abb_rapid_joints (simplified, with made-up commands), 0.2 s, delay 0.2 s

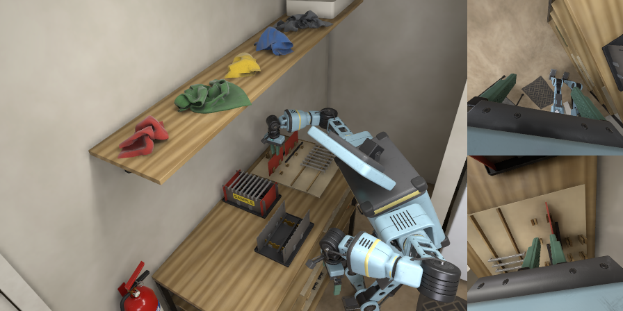R joints 106 91 -76 95 -89 95 -45, 390 -593 980, 0 0 -100, 75 -66 0, 20. L joints 8 122 32 127 121 -81 48, 365 318 1085, 0 0 -100, 0 -100 0, 110. Torso joints 422. Base. Camera 643 1025 2275, 0 -79 -62, -98 11 -14
T_ROB_R: MoveAbsJ [106.4,91.2,-75.9,95.2,-89.2,95.2,-44.9], v10, fine, tool0;
T_ROB_R: g_MoveTo 20.3;
T_ROB_L: MoveAbsJ [7.9,121.9,31.5,126.7,121.0,-80.5,47.7], v10, fine, tool0;
T_ROB_L: g_MoveTo 110.0;
Set_torso [421.6];
Set_base [0.0,0.0,0.0];

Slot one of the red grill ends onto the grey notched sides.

T_ROB_R: MoveAbsJ [105.1,91.7,-76.0,90.5,-89.9,93.9,-50.2], v100, fine, tool0;
